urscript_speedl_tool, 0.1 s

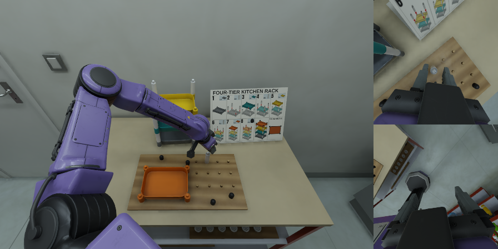R 556 259 -104, 0 100 0, 79 0 -61, 94. L 106 610 483, 32 91 27, 65 -1 -76, 38. Base. Head 38 44. Camera 733, 0 69 72, 100 0 0

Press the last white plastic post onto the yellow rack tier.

speedl(in_tool([0.000, 0.000, 0.000, 0.00, 0.00, 0.00]), a=5) # right
rq_move(0) # right
speedl(in_tool([-0.049, -0.001, 0.110, 0.00, 0.00, 0.00]), a=5) # left
rq_move(153) # left
set_base([0.000, 0.000, 0.00])
set_head([0.00, 0.00])
